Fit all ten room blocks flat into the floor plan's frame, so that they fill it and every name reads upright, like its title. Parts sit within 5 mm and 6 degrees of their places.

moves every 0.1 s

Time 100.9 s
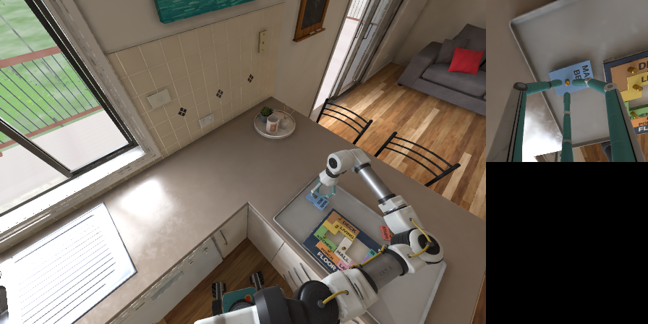C553 R597725366500600499492499400025t500481699i517510699m484509699e633658285

hold
hold
hold
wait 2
R500502498
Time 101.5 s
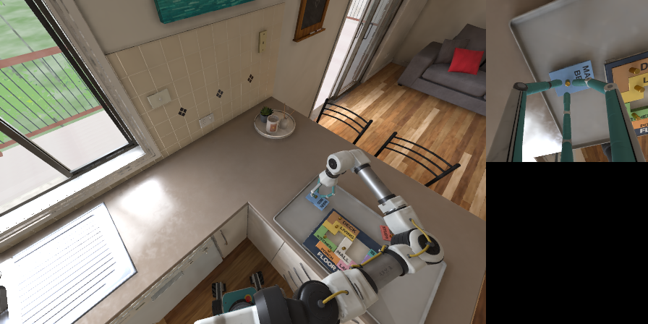C553 R597726366500600500492500400025t500481699i517510699m484509699e633658285

R500506498
R500512498
R499515498
R499514498
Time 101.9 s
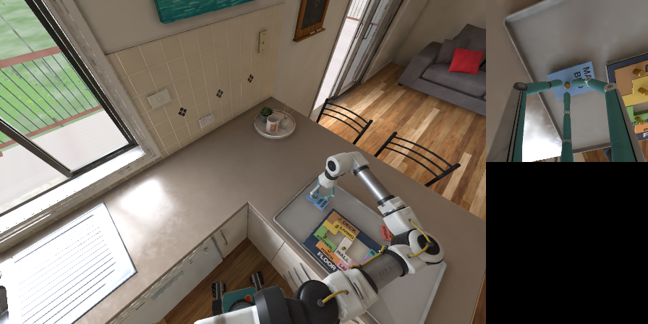C553 R598730366500600500492500400025t500481699i517510699m484509699e634658284

R499511499
hold
R499502499
hold
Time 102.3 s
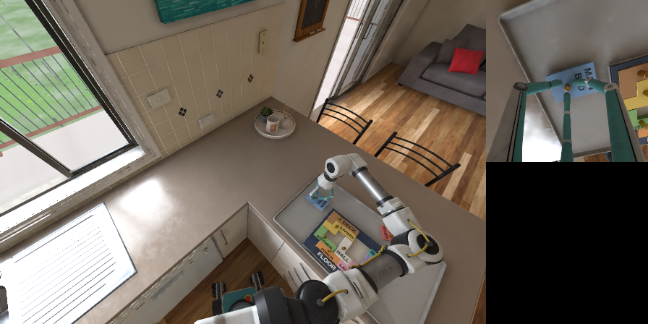C553 R598733366500600500492500400025t500481699i517510699m484509699e634659284

hold
Rt500503500i498499500m501499500
Rt500505500i496498500m503498500
Rt500505500i496498500
Rt500505500i496498500m503498500
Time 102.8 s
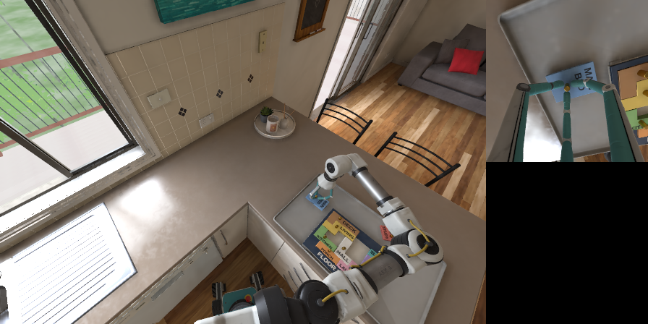C553 R598732366500600500492500400016t500487699i513508699m486508699e634659284

Rt500505500i496498500m503498500
Rt500505500i496498500m503498500
Rt500505500i496497500m503498500
Rt500502499i497498499m502499499
Rt500507497i490494496m510495496
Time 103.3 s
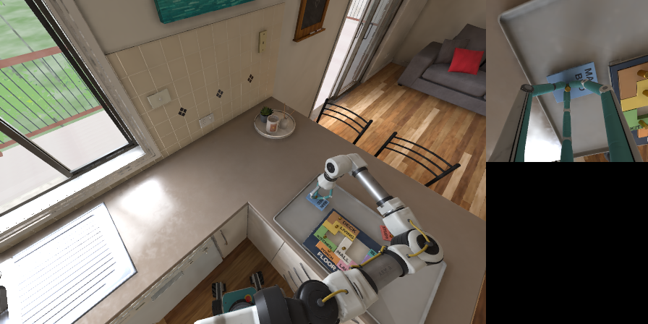C553 R598732366500600500492500400010t500491700i510506700m488506699e634659284

Rt500513494i483490492m517491493
R499498499t500514494i481489491m519489492
R499494499
R499488498
